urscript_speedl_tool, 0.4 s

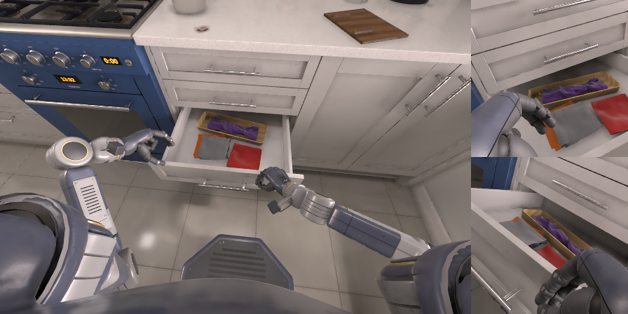R 92 611 273, -36 92 16, -26 -26 93, 0, tips 16 42 124, 24 52 125, 6 49 124, -10 41 61, -22 41 55. L -230 487 329, 48 87 2, -20 14 -97, 55, tips 14 -12 124, 23 -82 126, 6 -82 126, -10 -40 66, -22 -39 59. Base. Head 6 57. Camera 703, 0 84 54, 100 0 0

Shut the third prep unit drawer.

speedl(in_tool([-0.041, 0.089, 0.013, -0.24, -0.03, -0.01]), a=5) # right
rq_move(255) # right
set_thumb([0.000, 0.000, 0.000]) # right
set_index([0.000, 0.000, 0.000]) # right
set_middle([0.000, 0.000, 0.000]) # right
set_ring([0.000, 0.000, 0.000]) # right
set_little([0.000, 0.000, 0.000]) # right
speedl(in_tool([0.000, 0.000, 0.000, 0.00, 0.00, 0.00]), a=5) # left
rq_move(108) # left
set_thumb([0.000, 0.000, 0.000]) # left
set_index([0.000, 0.000, 0.000]) # left
set_middle([0.000, 0.000, 0.000]) # left
set_ring([0.000, 0.000, 0.000]) # left
set_little([0.000, 0.000, 0.000]) # left
set_base([0.000, 0.000, 0.000])
set_head([0.00, 0.00])
